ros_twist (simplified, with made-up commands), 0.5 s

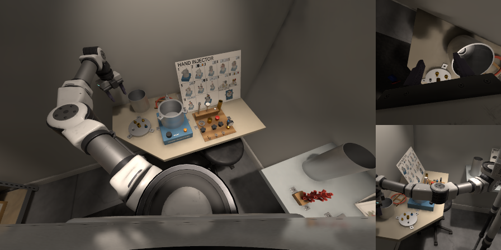R 797 385 132, 0 -1 -100, 79 -61 0, 66. Base. Head -1 55. Camera 242 -1 623, 57 -1 -82, -2 -100 0

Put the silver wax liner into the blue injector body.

twist: {linear: {x: 0.032, y: -0.068, z: 0.022}, angular: {x: 0.12, y: -0.10, z: 0.00}}
gripper: {position: 0.066}
cmd_vel: {linear: {x: 0.000, y: 0.000}, angular: {z: 0.000}}
head: {pan: 0.00, tilt: 0.00}
